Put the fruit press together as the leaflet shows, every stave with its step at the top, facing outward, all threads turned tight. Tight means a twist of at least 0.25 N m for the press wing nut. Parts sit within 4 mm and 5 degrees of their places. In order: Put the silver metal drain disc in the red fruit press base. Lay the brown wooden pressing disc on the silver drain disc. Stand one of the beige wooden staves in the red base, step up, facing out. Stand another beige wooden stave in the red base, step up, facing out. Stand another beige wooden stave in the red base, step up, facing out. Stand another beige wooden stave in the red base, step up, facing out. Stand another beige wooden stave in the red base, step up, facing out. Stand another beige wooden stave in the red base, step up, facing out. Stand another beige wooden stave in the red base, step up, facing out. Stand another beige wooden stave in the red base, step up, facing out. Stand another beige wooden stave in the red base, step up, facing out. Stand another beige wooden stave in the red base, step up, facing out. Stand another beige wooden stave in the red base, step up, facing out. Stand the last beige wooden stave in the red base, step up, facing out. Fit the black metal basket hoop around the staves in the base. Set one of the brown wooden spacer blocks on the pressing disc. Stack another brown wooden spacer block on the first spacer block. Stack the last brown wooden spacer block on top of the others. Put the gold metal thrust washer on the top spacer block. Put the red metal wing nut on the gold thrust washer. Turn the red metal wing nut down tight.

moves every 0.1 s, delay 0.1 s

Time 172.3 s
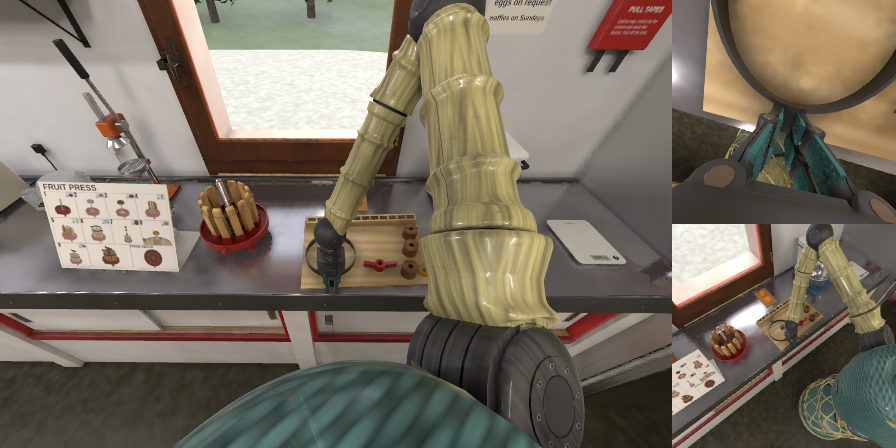C546 R492684361500600500600500502014e541517379 E460545

hold
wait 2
R500491500
R499481500
R496470501501501500500e501471483
R490463504501504500500e502467479
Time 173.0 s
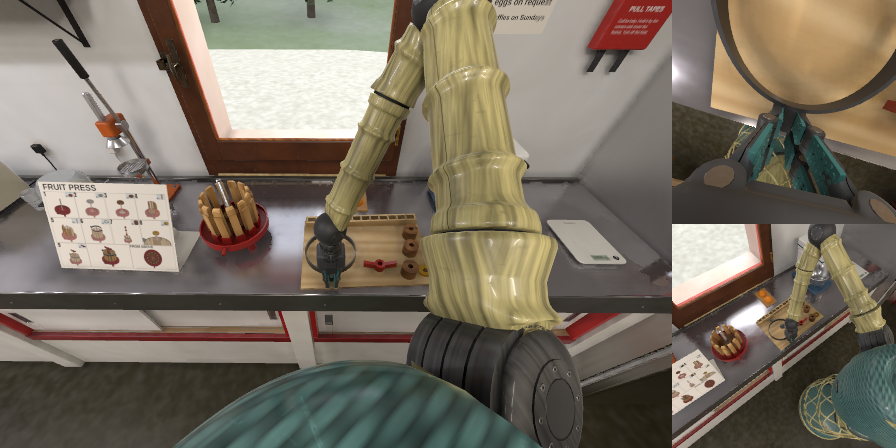C546 R491676361500600500600500501014e541510374 E460545

R476463511501509499500e497472481
R462466518501514499500
R454468523501516500500
R452468523501517501500
R453468522501518501500
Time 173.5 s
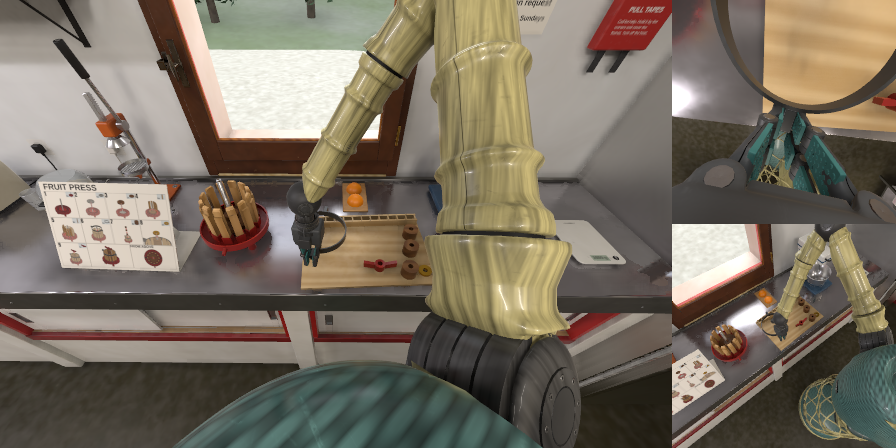C546 R472657371500600500597499475014e539500368 E460545

R453468523501518501500e484493495
R452468523501517500500e480493494
R452468523501517500500e477494494
R452468523501517500500e475494494
R453468522501517501500e473494494
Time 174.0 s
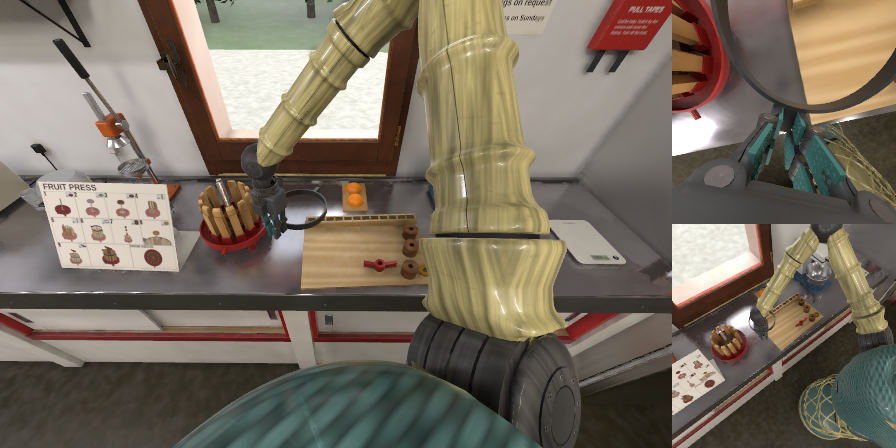C546 R446639384501600499582499443014e529497365 E460545

R453469522502517501500e472495493
R453468522502517500500e470496492
R453468522501518500500e468497492
R452468523501518500500e466498492
R453469523501517500500e464500492
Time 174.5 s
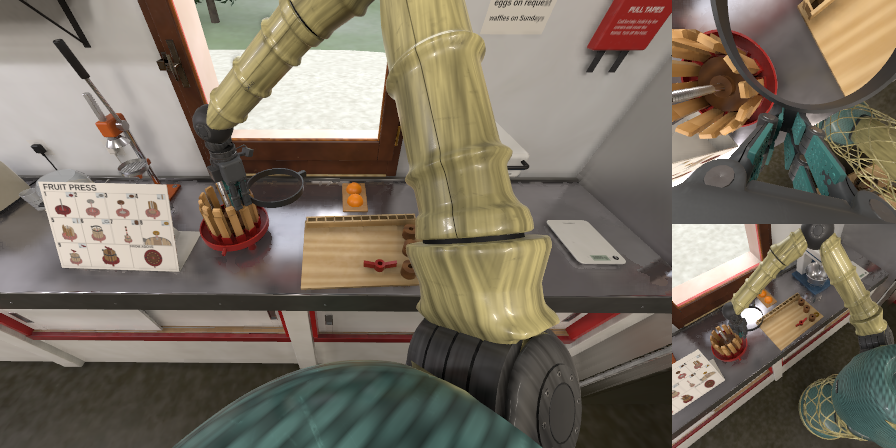C546 R420622397500600499558499418014e512496362 E460545

R452471522501517500500e463503491
R451476523502518500500e463511496
R449483523502519500500e464521504
R447491525501519501500e461529507
R447498526501519501500e459535508
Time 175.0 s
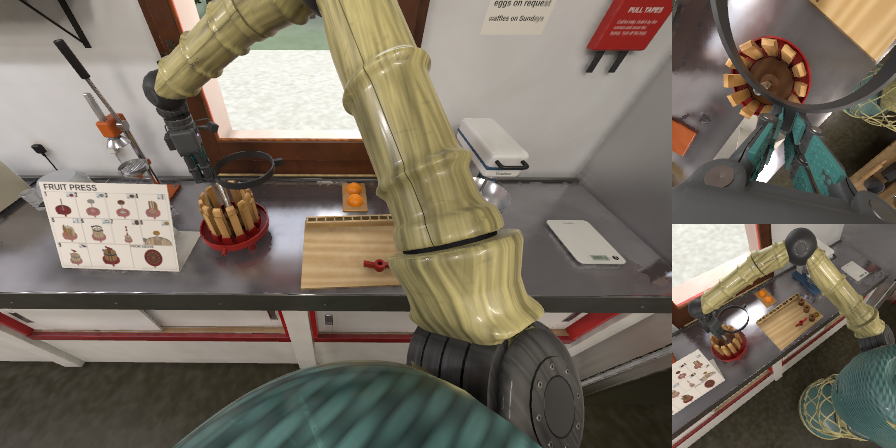C546 R392610411500600499525499403014e491505363 E460545

R448505524502519500500e459542508
R453510521502518500500e459544506
R466520515501513501500e467537503
R481528510501507501500
R493535504
